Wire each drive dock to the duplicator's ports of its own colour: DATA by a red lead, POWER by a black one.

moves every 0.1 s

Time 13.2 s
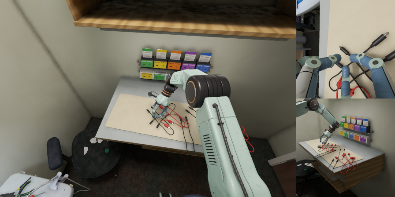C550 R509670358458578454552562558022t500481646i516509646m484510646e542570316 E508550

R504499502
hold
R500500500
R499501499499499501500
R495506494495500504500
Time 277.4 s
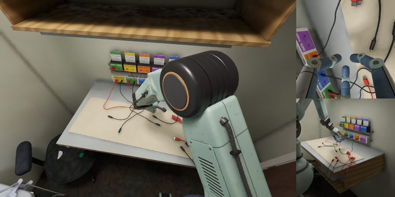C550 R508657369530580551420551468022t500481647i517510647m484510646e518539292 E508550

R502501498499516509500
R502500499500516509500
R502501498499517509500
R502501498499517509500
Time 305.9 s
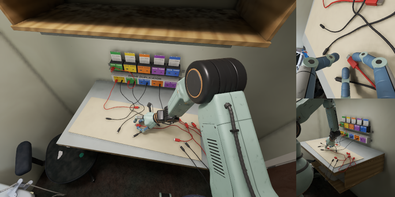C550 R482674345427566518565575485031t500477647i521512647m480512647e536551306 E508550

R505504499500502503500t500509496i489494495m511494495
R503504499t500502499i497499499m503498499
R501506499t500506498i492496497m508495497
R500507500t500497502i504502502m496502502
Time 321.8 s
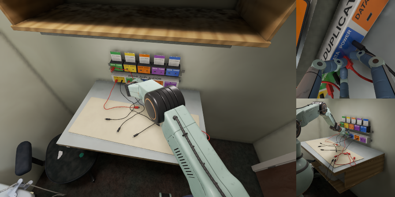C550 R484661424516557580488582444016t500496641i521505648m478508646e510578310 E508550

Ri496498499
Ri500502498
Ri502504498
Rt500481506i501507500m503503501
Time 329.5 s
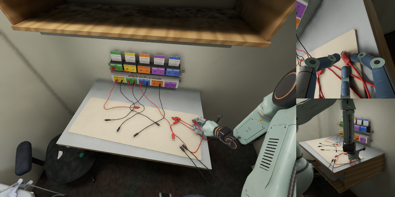C550 R576678347465564569529577443026t500479647i518510646m482510646e590552297 E508550

hold
hold
Rm498504501
hold
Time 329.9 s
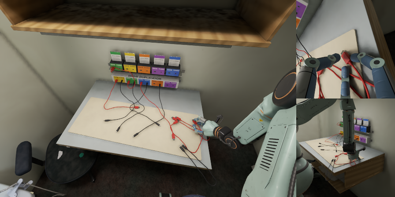C550 R576678347465564569529577443026t500479647i518510646m482510646e590552297 E508550

Ri501503501m498505501
hold
hold
Rm499505501
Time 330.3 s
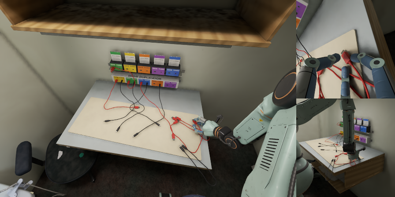C550 R576678347465564569529577443026t500479647i518510646m481510646e590552297 E508550

Ri502503501
hold
hold
hold
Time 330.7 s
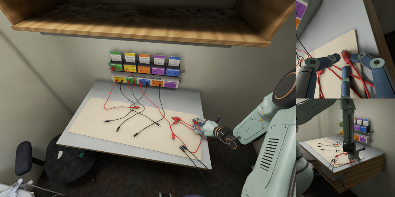C550 R576678347465564569529577443026t500479647i518511646m482510646e590552297 E508550

hold
hold
Ri503503501
hold
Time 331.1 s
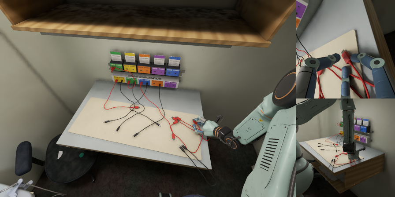C550 R576678347465564569529577443026t500479647i518511646m482510646e590552297 E508550

Rm499505502
Ri503503502
hold
Rm498506501
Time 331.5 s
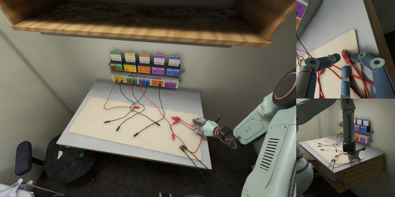C550 R576678347465564569529577443026t500479647i518511647m482510647e590552297 E508550

hold
hold
Rm498506501
hold
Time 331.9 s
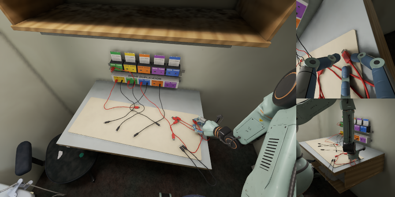C550 R576678347465564569529577443026t500479647i518511647m482510647e590552297 E508550

hold
Ri503503501
hold
hold
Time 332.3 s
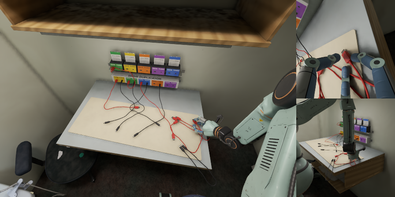C550 R576678347465564569529577443026t500479647i518511647m482510647e590552297 E508550

R499501501
R499501502
R499501502m497506501
R499502502m497505501
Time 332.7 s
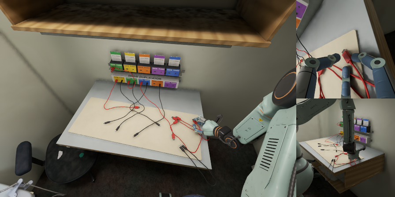C550 R575677348465564569529577443027t500479647i519512647m482512647e589551297 E508550

R499503501
hold
Ri501502501m496504502
Ri501502501
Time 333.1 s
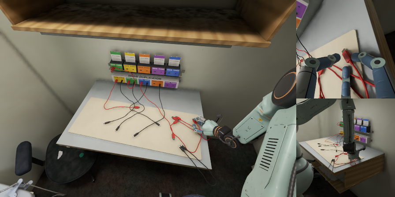C550 R575677348465564569529577443027t500479647i520511647m482511646e589551297 E508550

hold
Rm496504502
Rt500501500i499501500m497503502
Rt500505500i495498500m502499501
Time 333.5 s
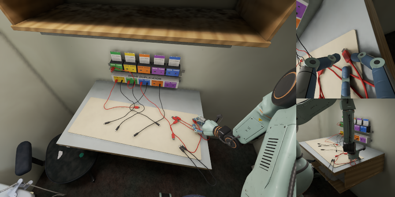C550 R575678348465564569529577443027t500479647i519511647m482511646e589552297 E508550

Rm503498501
Rt500505500i495497500m504498500
Rt500505500i495497500m505498500
Rt500501500i498499499m502500499
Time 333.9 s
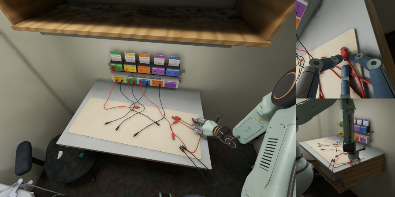C550 R575678348465564569529577443016t500485647i514508647m485508647e589552297 E508550

R500501501t500508496i488494494m512494494
Rt500501500i498499499m503500499
Rt500507497i491495495m509495495
Rt500506497i492495496m508496496
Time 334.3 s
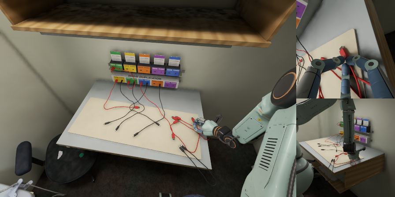C550 R575678348465564569529577443003t500490645i507504644m491505644e589552297 E508550

Rt500505498i494496497m506497497
Rt500501500i498499500m501500500
Rm502500500
Rt500496502i506504503m496503504
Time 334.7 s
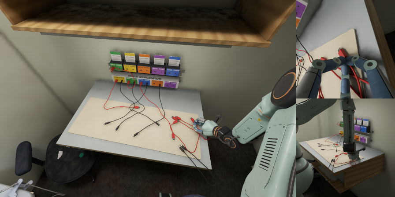C550 R575678348465564569529577443000t500491645i506503644m492504644e589552297 E508550

Rm496503504
Rm497502502
Ri501501501
R500499500
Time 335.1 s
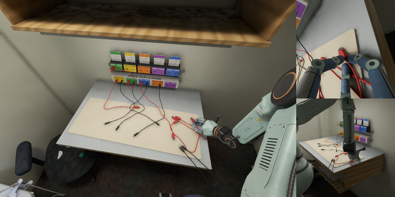C550 R575678348465564569529577443010t500488646i511507647m489506647e589552297 E508550

R500497500
R500494500
R500491500
R500487500
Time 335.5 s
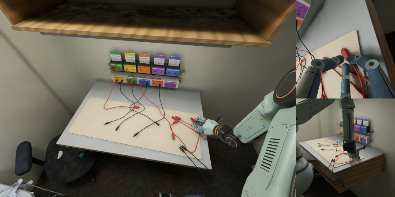C550 R575675348465564569529577443010t500488646i511507647m489507647e588550296 E508550

R500484500
R500483500
R500482500
R500487500
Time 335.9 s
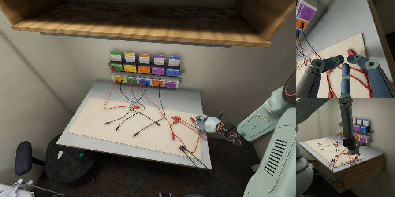C550 R575668348465564569529577443010t500488646i511507647m489507647e586543292 E508550

hold
hold
Rt500499500i501500499
R498505502500502500500t500491500i507504499m493504499
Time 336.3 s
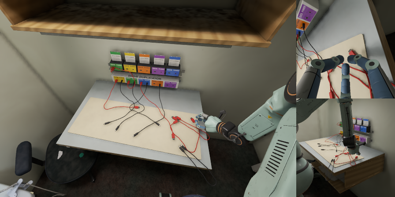C550 R575667348466564569529577443011t500487646i511507646m489507647e585542291 E508550

R496511504500504500500m493504500
R495513505499505500500
R496512506500505500500
R497507503500504500500
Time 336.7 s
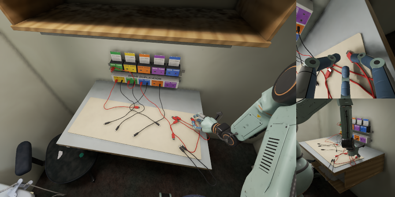C550 R574672350470564571524577441026t500479646i518510646m482510647e584546295 E508550

R499502501
R500500500
hold
hold
R499502503500502500500
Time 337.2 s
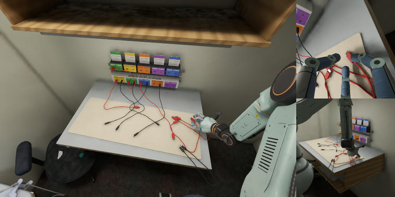C550 R573673350471564571524577440026t500479646i518511646m482510647e584546296 E508550

R499505505500503500500
R499507505
R499508503
R500508502
